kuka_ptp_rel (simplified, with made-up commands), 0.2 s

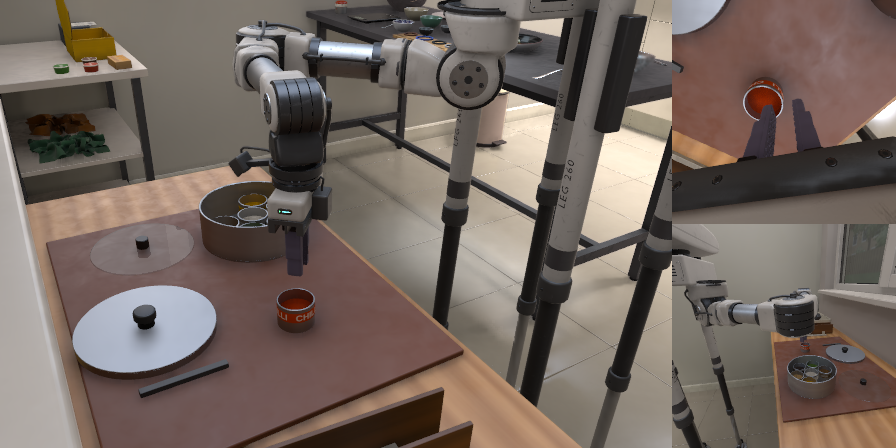R joints 41 91 -87 124 -87 92 -60, 610 145 94, 0 0 -100, -59 -81 0, 20. Torso joints 632. Base. Camera 857 804 534, -37 -80 -48, -91 41 1

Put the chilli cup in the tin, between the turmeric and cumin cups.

PTP_REL {A1 -0.71, A2 -1.24, A3 -0.82, A4 -0.25, A5 -1.50, A6 0.06, A7 0.41}
